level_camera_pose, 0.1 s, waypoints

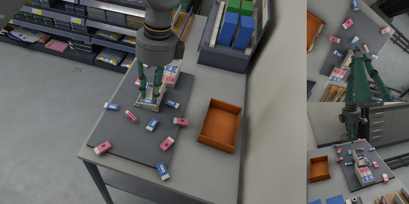R 11 488 417, -4 99 -12, -55 -12 -83, 30. Camera 1483, 3 78 62, 100 -4 0
R503622354496599488445488417030

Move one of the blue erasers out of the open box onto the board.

R501631371495599486412489454030
